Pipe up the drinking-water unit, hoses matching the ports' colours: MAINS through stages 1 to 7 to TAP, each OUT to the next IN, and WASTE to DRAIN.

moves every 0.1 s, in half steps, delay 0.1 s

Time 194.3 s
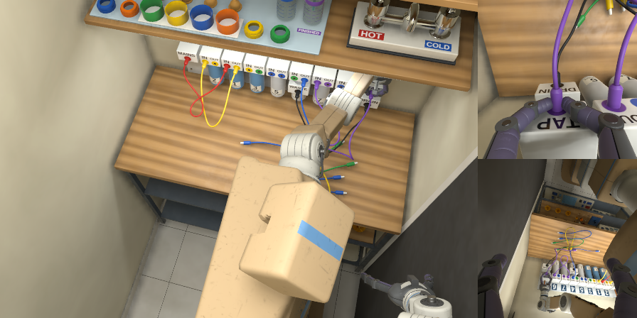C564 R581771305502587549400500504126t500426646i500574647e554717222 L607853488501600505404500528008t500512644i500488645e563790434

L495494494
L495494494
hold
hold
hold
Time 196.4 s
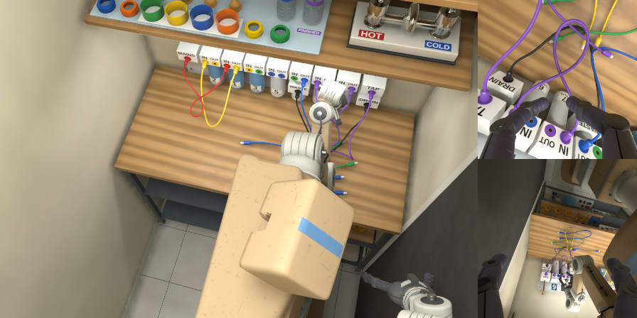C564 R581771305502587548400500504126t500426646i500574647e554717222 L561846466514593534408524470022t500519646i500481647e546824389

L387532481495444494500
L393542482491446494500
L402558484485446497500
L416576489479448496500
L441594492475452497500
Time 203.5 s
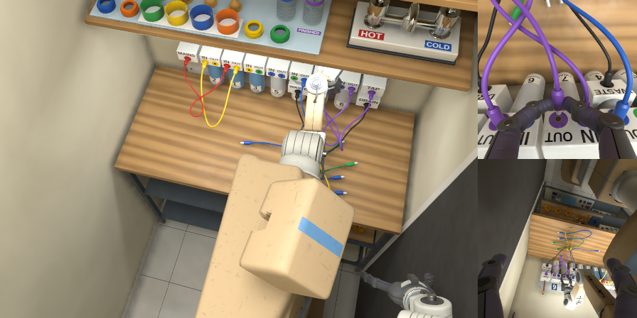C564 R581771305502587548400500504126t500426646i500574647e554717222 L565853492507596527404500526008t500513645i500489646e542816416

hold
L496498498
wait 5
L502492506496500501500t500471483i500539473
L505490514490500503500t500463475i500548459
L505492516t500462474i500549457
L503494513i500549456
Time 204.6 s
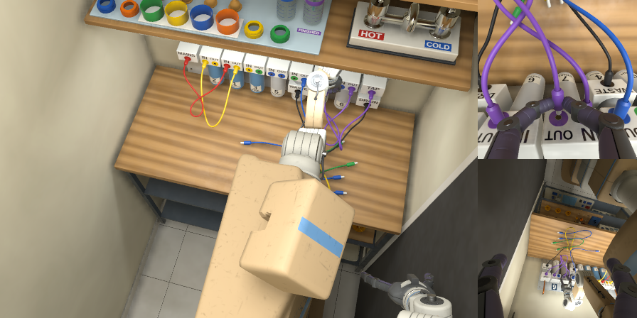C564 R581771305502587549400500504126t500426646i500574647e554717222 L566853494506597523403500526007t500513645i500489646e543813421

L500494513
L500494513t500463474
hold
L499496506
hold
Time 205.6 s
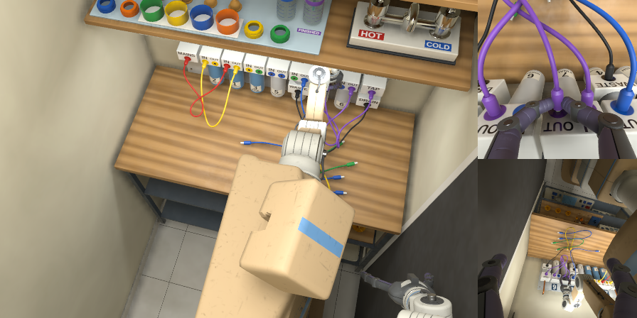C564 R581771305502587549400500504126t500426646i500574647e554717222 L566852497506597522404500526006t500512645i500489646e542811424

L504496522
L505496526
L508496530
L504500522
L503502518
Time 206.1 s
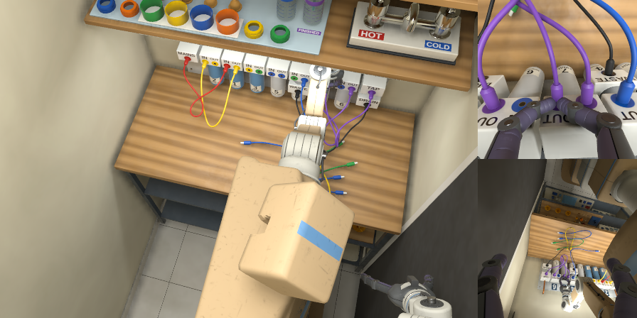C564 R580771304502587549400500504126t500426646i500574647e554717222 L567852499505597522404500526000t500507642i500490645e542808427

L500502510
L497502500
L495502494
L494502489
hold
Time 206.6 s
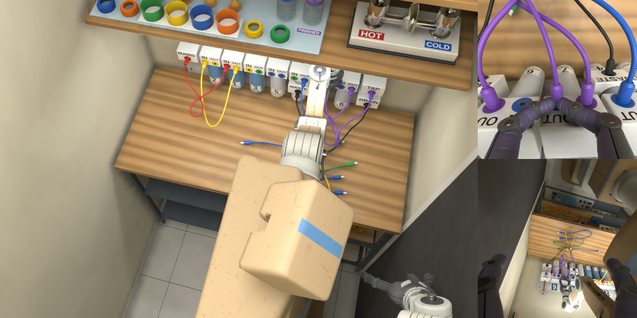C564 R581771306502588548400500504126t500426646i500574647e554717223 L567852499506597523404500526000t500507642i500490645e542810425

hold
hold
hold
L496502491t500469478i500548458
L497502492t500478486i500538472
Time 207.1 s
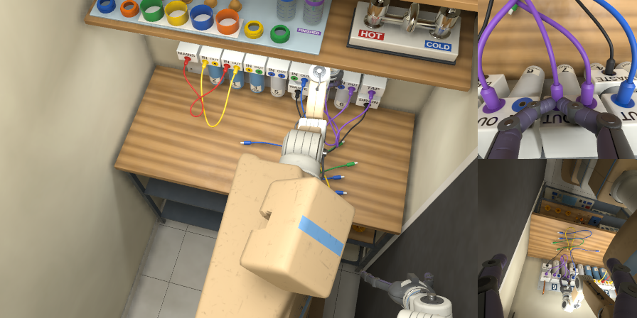C564 R581771305502587548400500504126t500426646i500574647e554717222 L567852499507597524404500526000t500507643i500491645e542811424

Lt500496498i500514492
L495498494t500511503i500493501
L493486490500500500500t500513504i500489502
L485472484502498499500t500514504i500487502
L465458464502488496500t500506501i500492501
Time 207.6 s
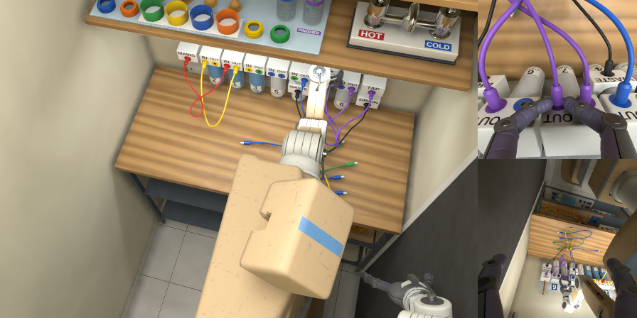C564 R581771305502587548400500504126t500426646i500574647e554717222 L566849498507597524403500526021t500520646i500482646e543811423

L439458443502474493500t500501500i500498500
L415476435506460491500
L397496435506448491500t500499500
L391512443504440489500t500499500i500501500
L393522453501436489500
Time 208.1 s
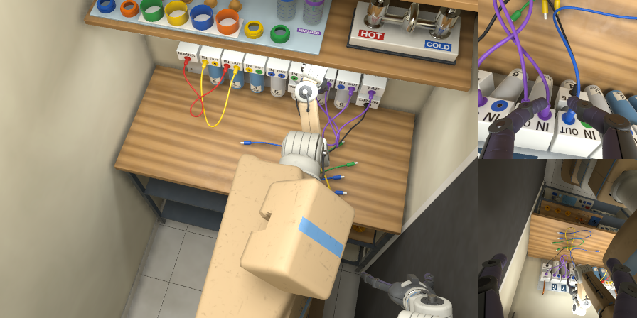C564 R581771305502587548400500504126t500426646i500574647e554717222 L545845483505595531401508489024t500521646i500480647e543820407

L397530461500432490500
L399534467497432492500
L400538468494432492500
L401542470492432493500
L402548471491430494500
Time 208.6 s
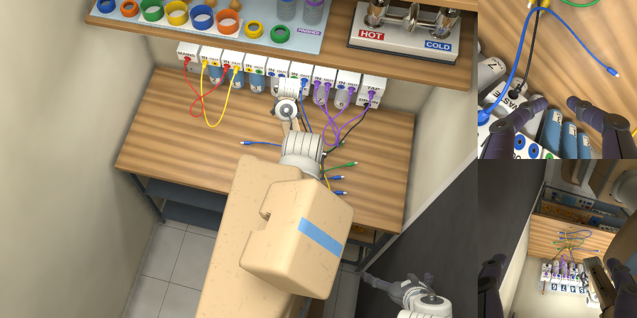C564 R581771305502587548400500504126t500426646i500574647e554717222 L518855474494596527427515433023t500520646i500480647e531825397

L408552475488434494500
L409560477486434495500
L414566480485438497500
L420578481485444497500
L431586482485450497500
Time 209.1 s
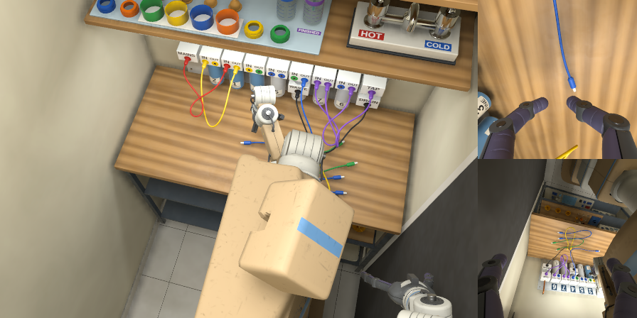C564 R581771305502587549400500504126t500426646i500574647e554717222 L496873468488599509476506403023t500520646i500480647e518824398

L449586486489462499500
L470572493493478500500
L485550497497490500500
L493530498
L498514497
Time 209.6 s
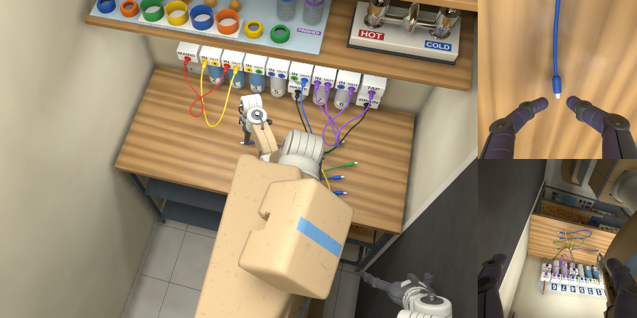C564 R581771305502587549400500504126t500426646i500574647e554717222 L488890466488599500496499400023t500520646i500480647e514822401

hold
hold
hold
hold
L498506501500498500500
L498516501
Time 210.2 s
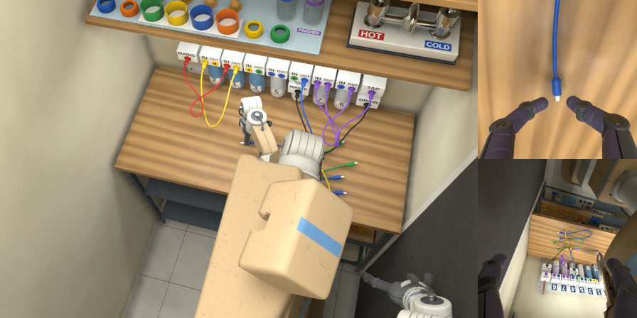C564 R581771305502587548400500504126t500426646i500574647e554717222 L488891466488599500496500400023t500520646i500480647e514822401

L497526500500496500500
L499532498
L499532498502496499500
L498528497
L496518498
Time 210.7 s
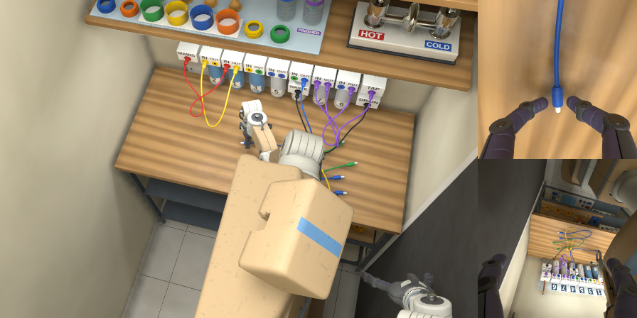C564 R581771305502587548400500504126t500426646i500574647e554717222 L488900466489599500499500400023t500520646i500480647e514821404

L497510500
hold
hold
hold
Lt500495500i500505500
hold
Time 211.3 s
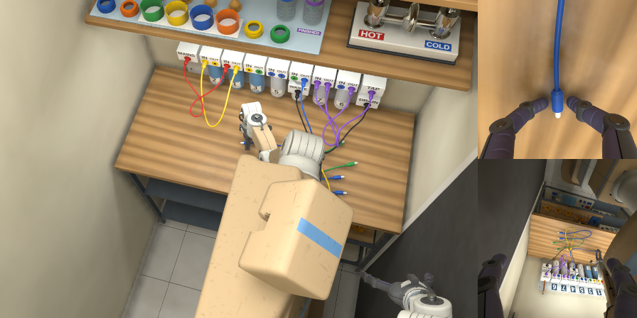C564 R581771305502587549400500504126t500426646i500574647e554717222 L488901466489599500499500400023t500520646i500481646e513821404

Lt500495500i500505500
Lt500495500i500505500
Lt500495500i500505500
Lt500499499i500501499
Lt500490495i500515493
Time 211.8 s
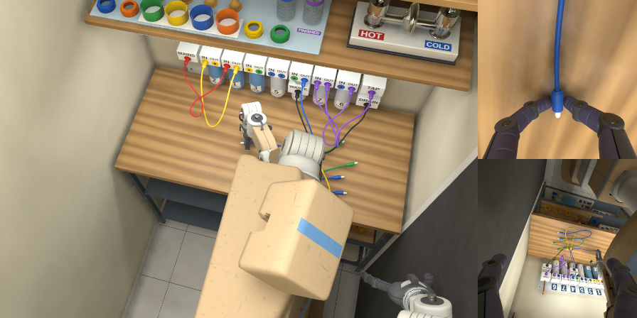C564 R581771305502587549400500504126t500426646i500574647e554717223 L488901466489599500499500400013t500515647i500486647e513821404

Lt500481490i500527485
L498498501t500475487i500535479
L498482501
L500462503500502500500
L504438512499518498500
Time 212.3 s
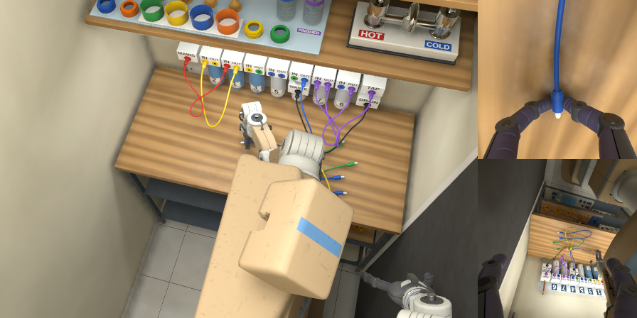C564 R581771305502587548400500504126t500426646i500574647e554717222 L488899466489599500499500400009t500513645i500488645e514821403

L509422521498538497500
L513414530498556497500
L516420533496568495500
L518426537496574495500
L520432535496576495500
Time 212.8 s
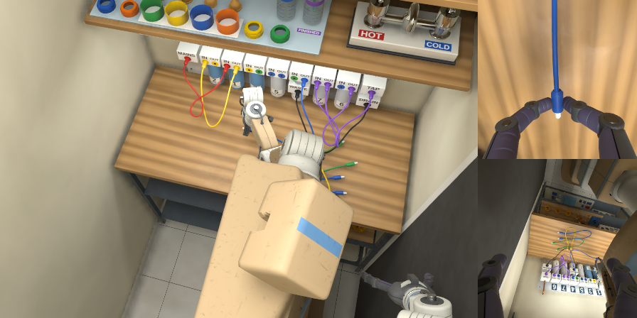C564 R581771305502587548400500504126t500426646i500574647e554717222 L492880473492600503456499410009t500513645i500488645e515820408

L523436533498576497500
L524438532500576497500
L526438533500576497500
L527442535500574497500
L529444541502574499500
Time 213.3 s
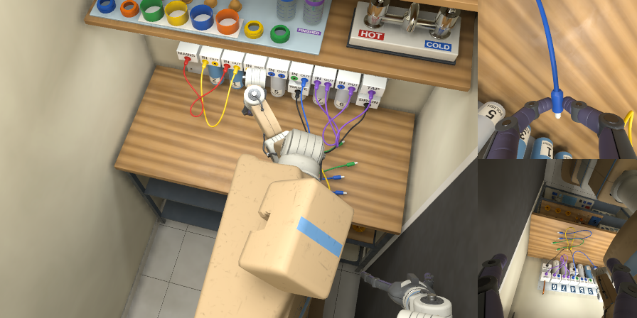C564 R581771305502587549400500504126t500426646i500574647e554717222 L500862484498600506407500464009t500513645i500488645e521816419

L534446547502576499500
L537450558503572500500
L536458566503562500500
L532474568503544500500
L525492562502522499500
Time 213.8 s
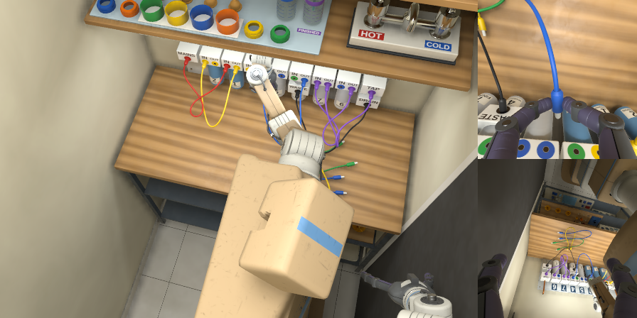C564 R581771305502587549400500504126t500426646i500574647e554717222 L509852500502600508403500522009t500513645i500488645e521804433

L515502546502508499500
L508506530
L501504512
hold
hold
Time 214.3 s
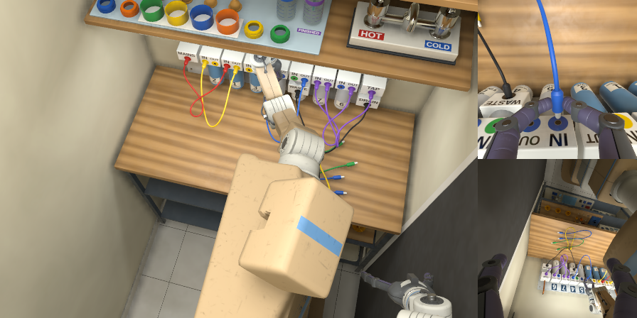C564 R581771305502587548400500504126t500426646i500574647e554718222 L512853507502600509403500526009t500513645i500488645e518799437

hold
hold
L500496503t500473484i500539474
L502496509497500500500t500464476i500548460
L501496512t500463475i500549458
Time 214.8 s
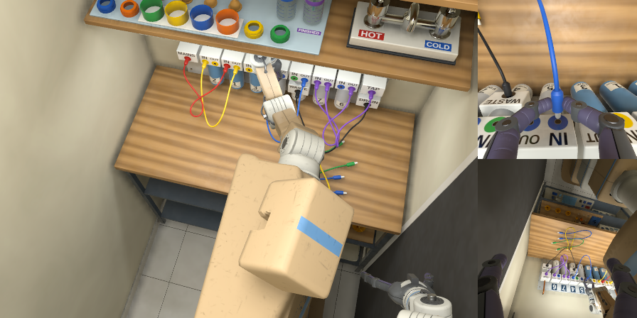C564 R581771305502587548400500504126t500426646i500574647e554717222 L513853509502600508403500526008t500512645i500488645e517797438

L501496512
L500496510i500550457
L501496512
L503496513
L503496518
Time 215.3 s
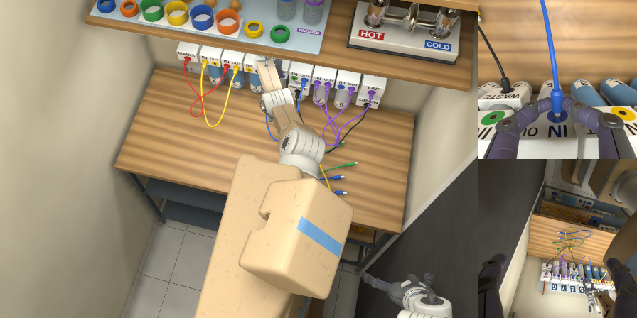C564 R581771305502587549400500504126t500426646i500574647e554717222 L513853511502600507403500526008t500512645i500488645e516793441

L503498520
L504496522
L505496524
L507496525
hold
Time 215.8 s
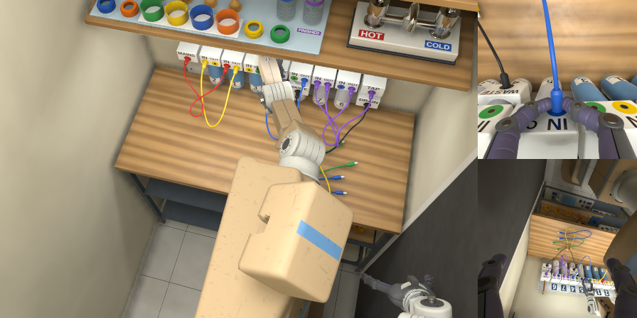C564 R581771304502587549400500504126t500426646i500574647e554717223 L514853513502600506403500526008t500512645i500487645e516787445

hold
L503496510
L500496503
L499496498
L498496494
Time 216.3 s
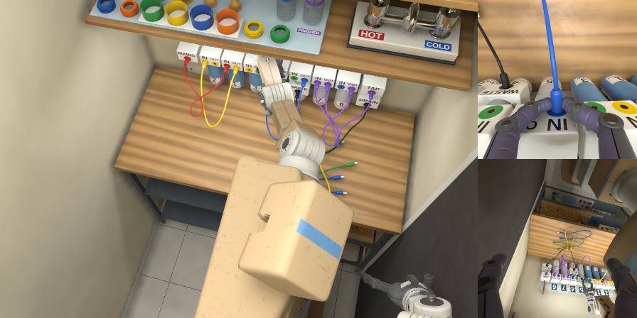C564 R581771305502587548400500504126t500426646i500574647e554717223 L514853513502600507403500526008t500512645i500488645e516790443

hold
L496496495
hold
hold
hold
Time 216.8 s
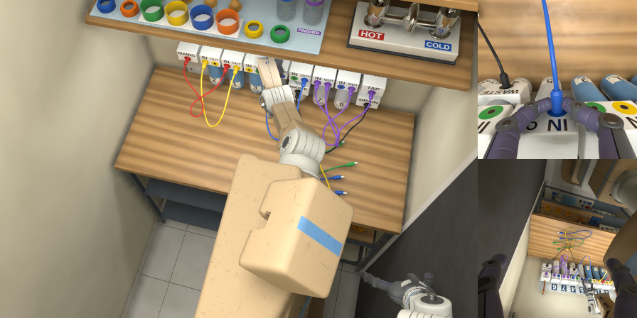C564 R581771305502587548400500504126t500426646i500574647e554718222 L514853513502600508403500526008t500512645i500487645e516792442

hold
L498496494
L497496492
hold
hold
L498494494t500471482i500541471
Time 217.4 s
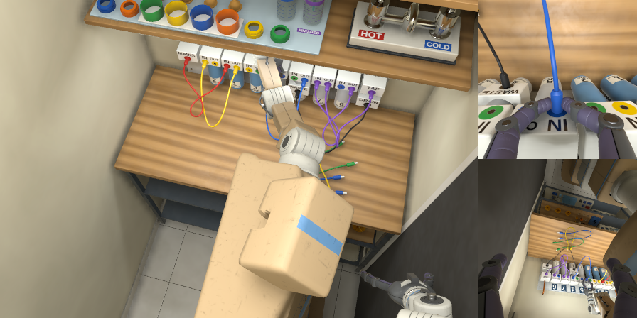C564 R581771305502587548400500504126t500426646i500574647e554718222 L514853513502600508403500526008t500512645i500488645e516792442

Lt500489495i500516493
L498494497t500501500i500499500
L496492495t500503500i500497500
L496484488t500503500i500497500
L494474479502502499500
L493464455506506498500t500502500i500498500
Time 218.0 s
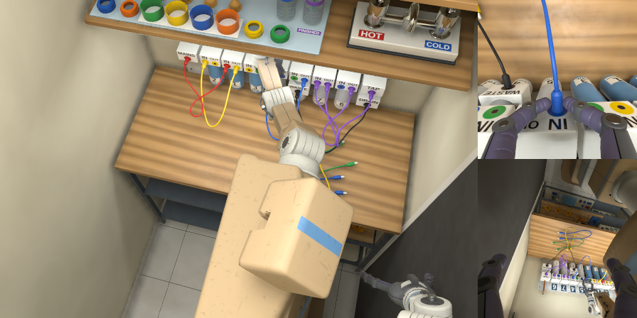C564 R581771305502587549400500504126t500426646i500574647e554718222 L513850511503600508404500526016t500516645i500484646e517794441

L495460428512510499500t500502500i500498500e559578445
L522472410517514499500t500503501i500498501e588588425
L557488406520520500500e600578411
L585496414522524499500e599560406
L599500429520528497500i500499500
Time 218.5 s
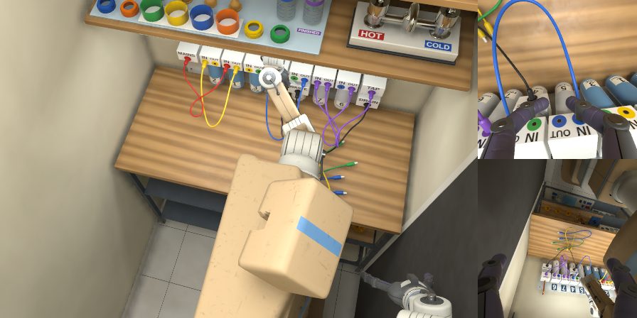C564 R581771305502587548400500504126t500426646i500574647e554717222 L523845491505597524408495539021t500519646i500481647e539814421

L605502437518530497500
L603504441514530495500
L603502444509530496500
L603500444503530498500
L603500444497528500500
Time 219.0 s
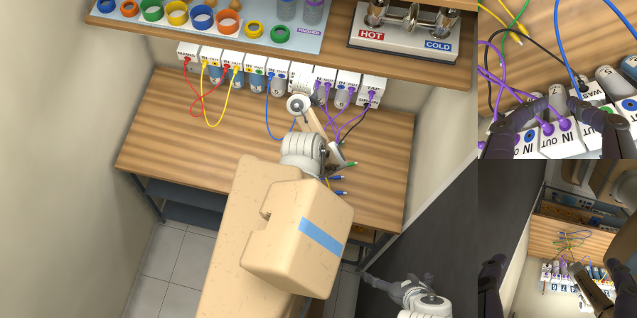C564 R581771305502587548400500504126t500426646i500574647e554717222 L551846476515594532421491561022t500519646i500481647e557818401

L602502442493526500500t500501500
L600502443491524502500
L597500446492522503500e515498471
L583500454492514503500e511498479
L566500462494508502500
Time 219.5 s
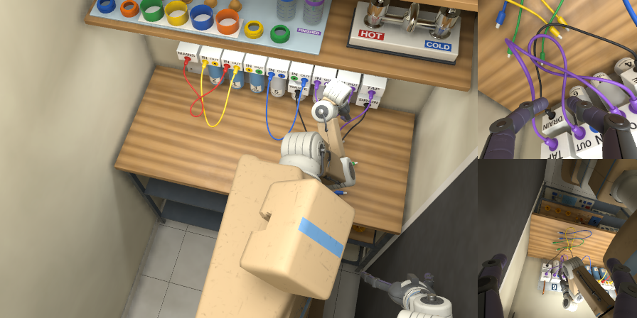C564 R581771305502587548400500504126t500426646i500574647e554717222 L579847461517596523435493576023t500520646i500481647e561818391

L544500472
L525500483499502498500
L511498491
hold
hold
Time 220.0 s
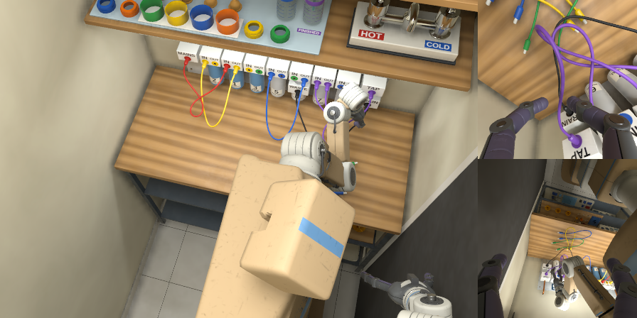C564 R581771305502587548400500504126t500426646i500574647e554717222 L584847458517596522436494577023t500520646i500481647e561818390

hold
hold
hold
L496498501
L497498502
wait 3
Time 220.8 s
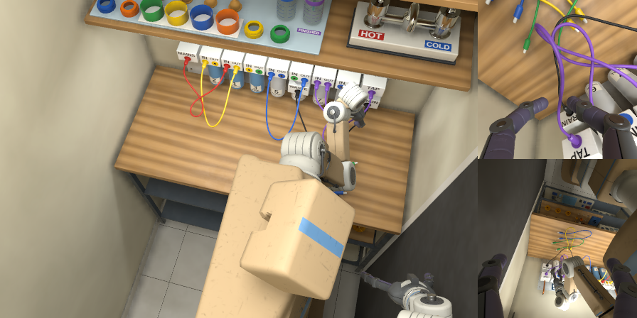C564 R581771305502587548400500504126t500426646i500574647e554717222 L584847458517596522436494577023t500520646i500481647e561818390

B496499500
L496496498 B485495500
B470491500
B457487501
B449485501
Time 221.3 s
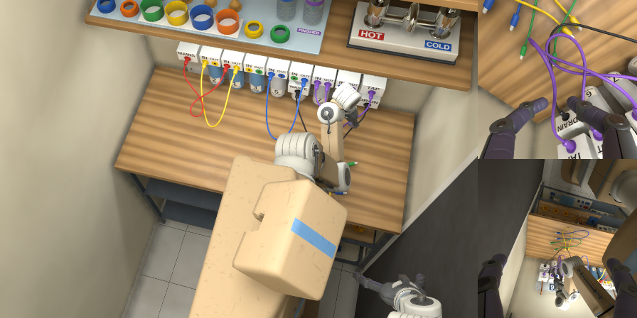C564 R570771305502587548400500504126t500426646i500574647e542717221 L573847458517596522436494577023t500520646i500481647e550818389

B447484501
B455487500
B465490500
B482494500
hold
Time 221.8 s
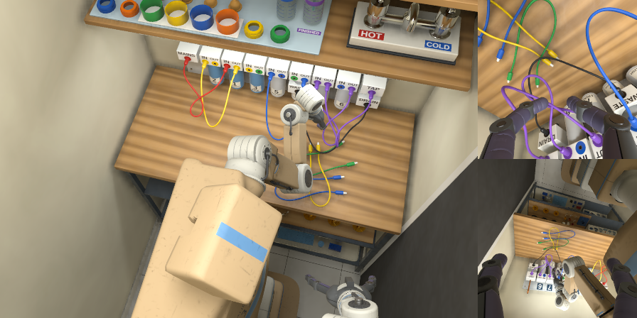C564 R546771304502587548400501503126t500426646i500574647e521717221 L550847457517596522436494577023t500520646i500481647e528818389

hold
hold
hold
hold
hold
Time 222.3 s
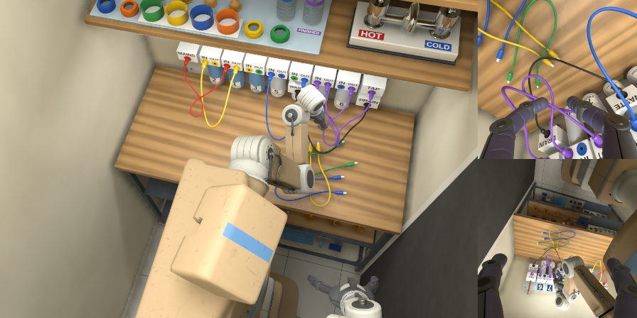C564 R548771304502587548400500503126t500426646i500574647e521717221 L551847457517596522436494576023t500520646i500481647e529818388

hold
hold
hold
hold
L505496486
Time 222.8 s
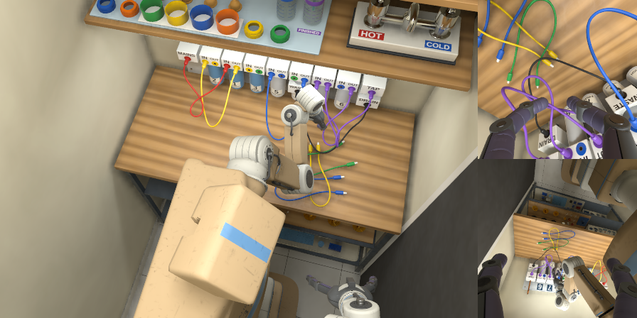C564 R548771304502587548400500503126t500426646i500574647e521717221 L551847456517596522436494576023t500520646i500481647e528818388

L518496471
L537498446498506501500
L553502424498512504500
L558508405496518505500
L557516396495524506500
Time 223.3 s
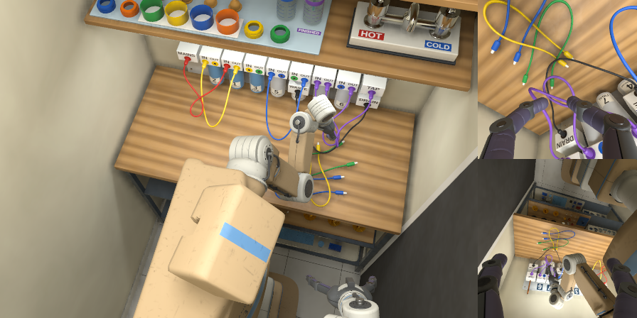C564 R548771304502587548400500503126t500426646i500574647e521717221 L562848442516597520442493581023t500520646i500481647e527819380

L548530392494530505500
L541548398492532506500
L529572412492534506500
L517592434492534506500
L509610453491534504500
